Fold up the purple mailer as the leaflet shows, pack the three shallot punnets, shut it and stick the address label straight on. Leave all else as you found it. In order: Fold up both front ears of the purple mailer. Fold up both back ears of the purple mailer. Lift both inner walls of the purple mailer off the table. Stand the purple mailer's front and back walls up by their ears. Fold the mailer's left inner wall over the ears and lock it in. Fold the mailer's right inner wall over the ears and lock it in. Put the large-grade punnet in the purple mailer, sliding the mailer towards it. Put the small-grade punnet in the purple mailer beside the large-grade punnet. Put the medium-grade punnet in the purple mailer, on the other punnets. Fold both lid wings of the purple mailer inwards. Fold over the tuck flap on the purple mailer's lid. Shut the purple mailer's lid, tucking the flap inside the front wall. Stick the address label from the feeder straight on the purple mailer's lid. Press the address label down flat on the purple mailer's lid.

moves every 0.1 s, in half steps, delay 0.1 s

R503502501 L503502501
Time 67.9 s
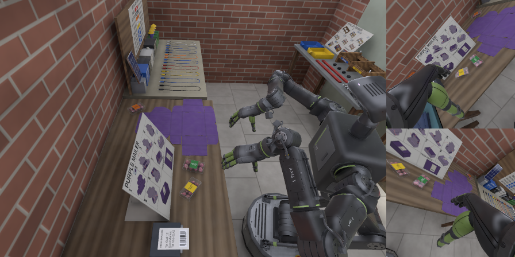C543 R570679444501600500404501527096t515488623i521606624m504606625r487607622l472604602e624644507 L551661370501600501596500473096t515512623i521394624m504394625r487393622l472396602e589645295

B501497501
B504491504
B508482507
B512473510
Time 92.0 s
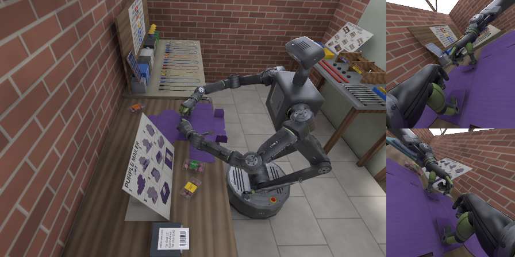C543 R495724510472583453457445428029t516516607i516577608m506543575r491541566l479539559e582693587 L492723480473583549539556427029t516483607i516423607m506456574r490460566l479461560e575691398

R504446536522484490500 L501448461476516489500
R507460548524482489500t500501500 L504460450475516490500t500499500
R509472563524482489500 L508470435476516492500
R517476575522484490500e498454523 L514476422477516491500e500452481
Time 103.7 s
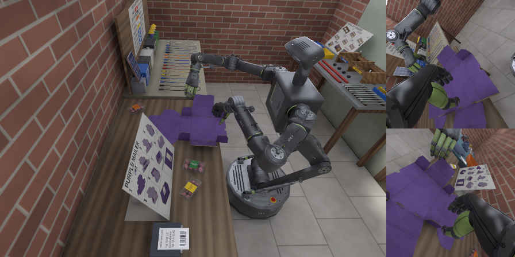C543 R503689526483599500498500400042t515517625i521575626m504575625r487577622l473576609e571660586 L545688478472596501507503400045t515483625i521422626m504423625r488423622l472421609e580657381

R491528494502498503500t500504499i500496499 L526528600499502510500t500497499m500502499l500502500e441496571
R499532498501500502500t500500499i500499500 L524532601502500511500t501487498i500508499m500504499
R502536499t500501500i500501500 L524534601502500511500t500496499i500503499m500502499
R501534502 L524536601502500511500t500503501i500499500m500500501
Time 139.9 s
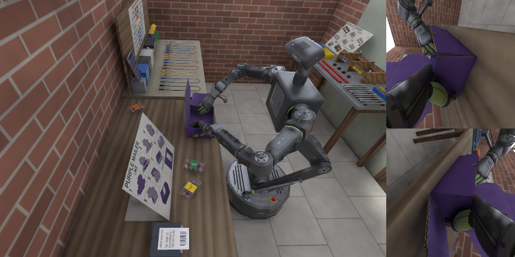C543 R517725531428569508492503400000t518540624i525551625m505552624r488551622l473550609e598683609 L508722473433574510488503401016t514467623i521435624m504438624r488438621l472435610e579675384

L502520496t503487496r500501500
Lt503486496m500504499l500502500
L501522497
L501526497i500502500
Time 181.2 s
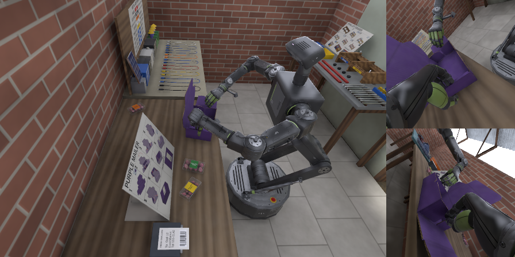C543 R536711536442575467477447419000t514540623i521549625m504550625r488551622l472553609e621671622 L516706463498600503482502402033t515477624i521429625m504429625r488429622l473427610e569663395

R497450547513494480500
R496448550516492473500
R495448551518492469500
R497460540515494476500
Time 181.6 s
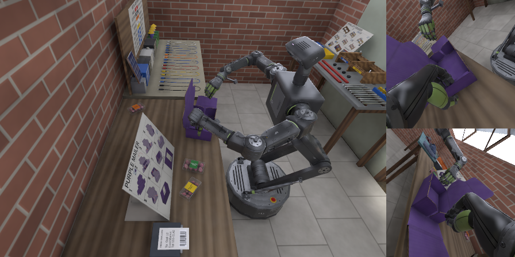C543 R536698549461589475472463412000t514540623i521549625m504550625r488551622l472553609e622663623 L516706463498600503482502402034t515477624i521429625m504429625r488429622l473427610e569663395

R499482517
hold
hold
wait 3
Re499510498
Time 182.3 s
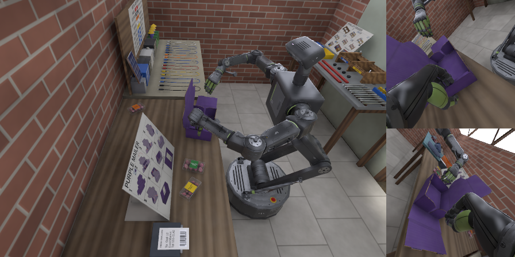C543 R536697550464590476472465411000t514540623i521549625m504550625r488551622l472553609e621663623 L516706463498600503482502402033t515477624i521429625m504429625r488429622l473427610e569663395

hold
Re498522497
Re498526497
Re497528495
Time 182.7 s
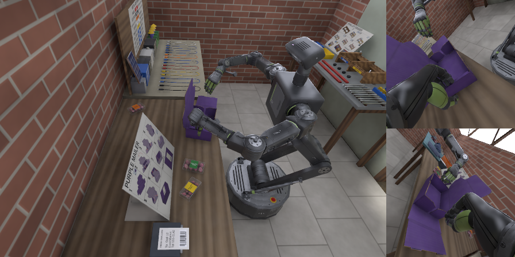C543 R536697550464590476472465411000t514540623i521549625m504550625r488551622l472553609e621667622 L516706463498600503482502402033t515477624i521429625m504429625r488429622l473427610e569663395

Re501524497
Re501522497
Re496530493
R498502501e497534492
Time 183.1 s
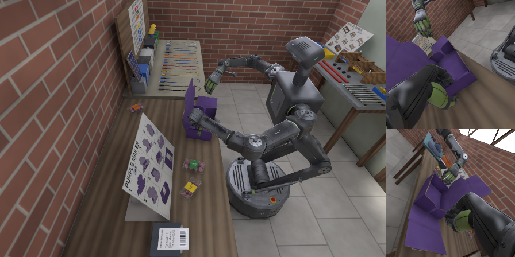C543 R536697550464590476472465411000t514540623i521549625m504550625r488551622l472553609e620673621 L516706463498600503482502402034t515477624i521429625m504429625r488429622l473427610e569663395

Re496536491
Re495540489
Re493544485
Re491548482
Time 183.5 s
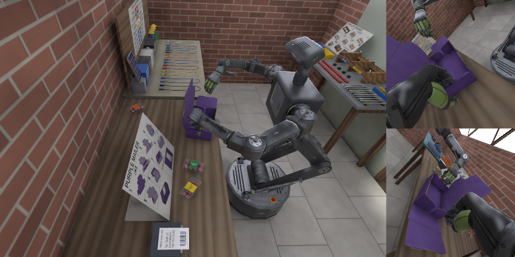C543 R536697550464590476472465411000t514540623i521549625m504550625r488551622l472553609e620682619 L516706463498600503482502402033t515477624i521429625m504429625r488429622l473427610e569663395

R504510517496502500500e512538490
R511526555486506500500e555514508 Li499495501
R515536578479510501500e577506512
R517540582478510502500e572522501
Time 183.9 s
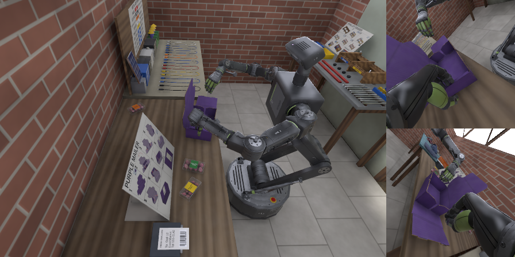C543 R539701562461586468468454417000t514540623i521549625m504550625r488551622l472553609e629687619 L517706463498600503482502402033t515477624i521429625m504429625r488429622l473427610e569663395

R515544571481508500500e557534492
R511550557484506501500e538538485
R505554537488504500500
R503558519493502500500 Li500495501
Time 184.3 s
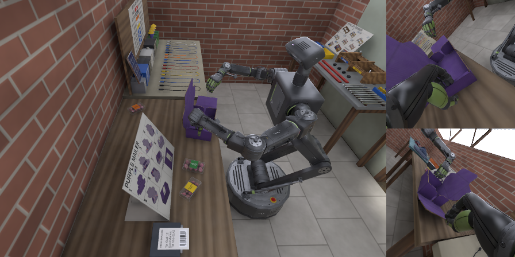C543 R541712573459582459465445424000t514540623i521549625m504550625r488551622l472553609e639696616 L517706463498600503482502402033t515477624i520429625m504429625r488429622l473427610e569663395

R501558509496500500500
R498556501
R497548492498500501500 Li501495501
R494536480 Li501495502
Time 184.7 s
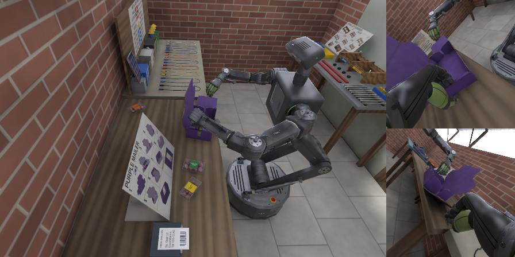C543 R541722572458580457466443425000t514540623i521549625m504550625r488551622l472553609e640703612 L516706463498600503482502402033t515477624i521429625m504429625r488429622l473427610e569663395

R493524478
R497510488
R500504496
hold
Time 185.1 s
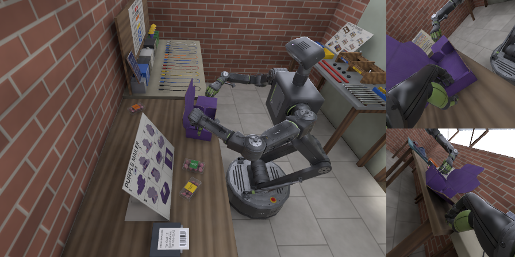C543 R540724570458580458466443425000t514540623i521549625m504550625r488551622l472553609e640705610 L516706463498600503482502402033t515477624i521430626m504429625r488429622l473427610e569663395

Li500494501
R496496491t501502500i501507502m500501500r500502500l500502501
R494484473t500492501i501513502m499511501r499511501l499509502e491488508
R492474462500496500500t500479501i502521502m499522501r499524501l499519501
R493470467502494499500t500476501i500525500m500524501r500525500l500519500
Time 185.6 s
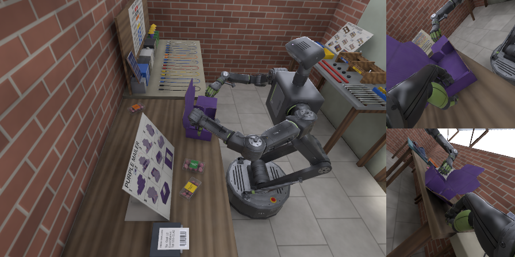C543 R540722566458580457466443425004t514536624i522556627m504556625r487557622l472558610e638703611 L516706463498600503482502402033t515477624i521429626m504429625r488429622l473427610e569663395

R493468471502494499500i499519498m500518500r501515499l501516499
R493468471502492499500i499510498m501512499r501506499l501509499
R492468469502490499500m500505499l501506499
R492470469501490502500 Li500494500
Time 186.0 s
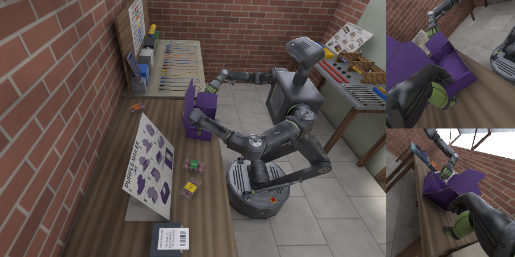C543 R538714559461581456470444423047t514516625i522578626m504579625r488577622l472578610e632700613 L516706463498600503482502402033t515477624i521429626m504429625r488429622l473427610e569663395

R493472467501490502500t501500500m500499500l500501500
R492474465502490499500t501501500i499499500
R490476466502490499500m500499500 Lm500501500
R492478465502488499500
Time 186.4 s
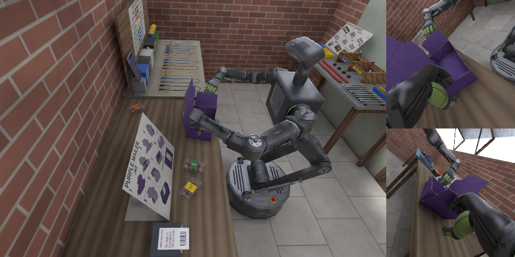C543 R537708552465582454476445420047t515516625i521578626m504578625r488578622l473580609e625699612 L516706463498600503482502402034t515477624i521429625m504429625r488429622l473427610e569663395

R491480463502488499500 Li500495502m500501501
R490480462503488501500
R489484460501488502500
R489488460500488500500
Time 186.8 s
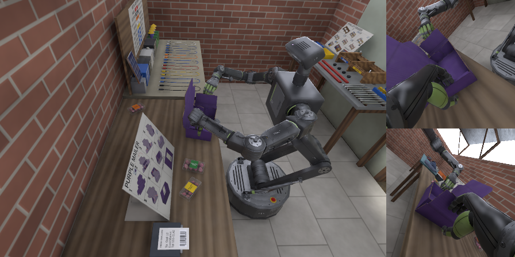C543 R535703544469583453484447417046t515516625i521577626m504577625r488578622l473580609e616700609 L516706463498600503482502402033t515477624i521429625m504429625r488429622l473427610e569663395

R487492458502488499500
R486498456503488501500
R488506455502490499500
R491516456502492499500
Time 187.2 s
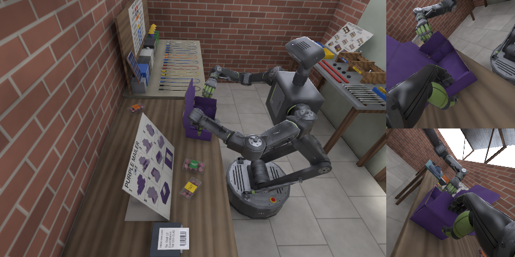C543 R532702534475583451492448415046t515516625i520576626m504578625r488578622l473580609e607701604 L516706463498600503482502402033t515477624i521429625m504429625r488429622l473427610e569663395

R491528460i501501500
R492540469 Li499494501
R495538482i501502500
R499524491i501502499 Li499494502
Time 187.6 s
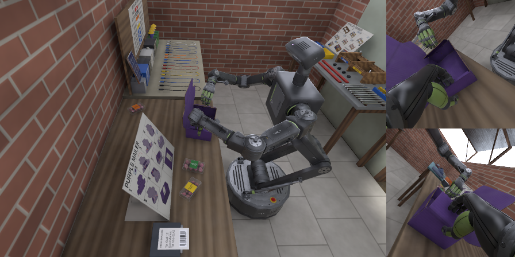C543 R531707527476584451494448415046t515516625i521577626m504578625r488578622l473580609e605705600 L516706463498600503482502402033t515477624i521429625m504429625r488429622l473427610e569663395

hold
hold
hold
R494512499506502498500t500505500i500496501m500496501r500495500l500496500
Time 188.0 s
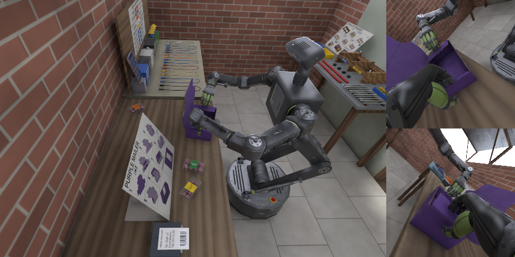C543 R531709527476584451494448415047t515516625i521579625m504578625r488578622l473580609e605705600 L517706463498600503482502402033t515477624i520429626m504430626r488429622l473427610e569663395

R489520498513502499500m500496500 Li500494501
R480524494521502503500t500505500m500495500r500495500
R474530493528502506500t500503500i499498500m500499500l500497500 Li501494500
R475532495533504510500t501506499i499497500m500498500r500498500l500496500
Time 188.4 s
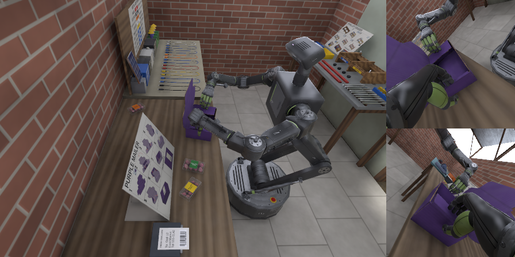C543 R528712526474588461493458409039t515521625i522577626m504574625r488573622l473576609e601703599 L516706463498600503482502402033t515477624i521429626m504430626r488429622l473427610e569663395

R479532497534504512500l500497500
R483530496535504513500t500506498i500495499m500497499r500497500l500497500
R490530495533506514500t500505499i500494499m500497499l500497500 Lm500499499
R493530493531510516500r500497500 L501524497
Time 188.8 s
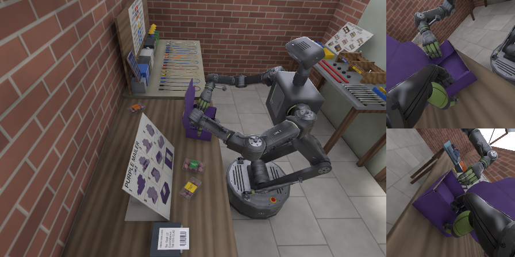C543 R524719527465593486493482402032t516526623i521575625m504571625r488570622l473572609e597700598 L516706463498600503482502402033t515477624i521429625m504430626r488429622l473427610e569663395

R494526494529510519500t500505500 Lm500499500
R497520495524508523500t500507499i500497500m500498500
R500516496517508522500t500509498i500496500l500499500
R500510496509504513500t500510498i500495500m500497500r500499500l500498500 Li500495502
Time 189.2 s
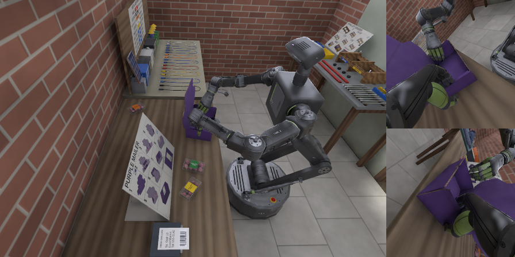C543 R522723527449586509486502401028t515527624i521571625m504569624r488568622l473570609e597701597 L516706463498600503482502402034t515477624i521429625m504429625r488429622l473427610e569663395

Rt500507499i500497500m500499500
R499506498t501504500i500499500 Li499495502
R499506498500500500500t500503500i500501500
Rt500502500m500501501
